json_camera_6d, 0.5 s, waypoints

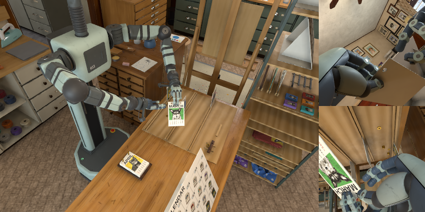R 25 -1 1110, 99 -5 12, -11 9 99, 14, tips 13 26 104, 20 52 106, 5 53 105, -8 33 55. L 90 -13 1120, 6 99 -9, -11 9 99, 0, tips 12 -34 104, 20 -43 105, 4 -43 105, -8 -36 47. Base. Camera 1048, 4 -71 -71
{"right": {"position": [0.025, -0.001, 1.110], "rotation": [0.055, 0.995, -0.083, -0.115, 0.089, 0.989], "gripper": 0.014, "thumb": [0.013, 0.026, 0.104], "index": [0.020, 0.052, 0.106], "middle": [0.005, 0.053, 0.105], "ring": [-0.008, 0.033, 0.055]}, "left": {"position": [0.090, -0.013, 1.120], "rotation": [-0.992, 0.049, -0.112, -0.107, 0.091, 0.990], "gripper": 0.000, "thumb": [0.012, -0.034, 0.104], "index": [0.020, -0.043, 0.105], "middle": [0.004, -0.043, 0.105], "ring": [-0.008, -0.036, 0.047]}, "base": [0.000, 0.000, 0.000]}

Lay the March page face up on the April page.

{"right": {"position": [0.050, -0.005, 1.111], "rotation": [0.037, 0.999, 0.017, -0.148, -0.011, 0.989], "gripper": 0.014, "thumb": [0.013, 0.026, 0.104], "index": [0.020, 0.052, 0.106], "middle": [0.005, 0.053, 0.105], "ring": [-0.008, 0.033, 0.055]}, "left": {"position": [0.090, -0.013, 1.120], "rotation": [-0.992, 0.049, -0.112, -0.107, 0.092, 0.990], "gripper": 0.000, "thumb": [0.012, -0.049, 0.098], "index": [0.018, -0.036, 0.101], "middle": [0.004, -0.035, 0.101], "ring": [-0.008, -0.036, 0.046]}, "base": [0.000, 0.000, 0.000]}
